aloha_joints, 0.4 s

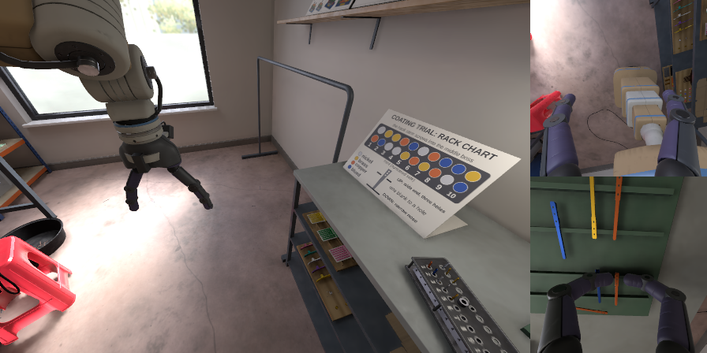R joints 44 121 -96 85 -42 26 -131, 9 -713 837, 0 0 -100, -97 -26 0, 13, tips 0 -15 130, 0 14 130. L joints 140 14 -121 92 -72 46 -107, 400 177 1058, 0 0 -100, 0 -100 0, 126, tips 0 75 146, 0 -74 147. Torso joints 450. Base. Head -2 36. Camera 111 -5 1335, 81 -2 -59, -3 -100 0
[2.439, 0.236, -2.114, 1.602, -1.249, 0.795, -1.871, 1.00, 0.000, 0.075, 0.146, 0.000, -0.074, 0.147, 0.764, 2.118, -1.670, 1.488, -0.733, 0.461, -2.280, 0.10, 0.000, -0.015, 0.130, 0.000, 0.014, 0.130, 0.450, 0.000, 0.000, 0.000, -0.032, 0.631]

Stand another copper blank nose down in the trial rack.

[2.440, 0.235, -2.113, 1.602, -1.249, 0.795, -1.871, 1.00, 0.000, 0.075, 0.146, 0.000, -0.074, 0.147, 0.765, 2.118, -1.673, 1.488, -0.732, 0.460, -2.280, 0.02, 0.000, -0.009, 0.130, 0.000, 0.010, 0.130, 0.450, 0.000, 0.000, 0.000, -0.032, 0.631]
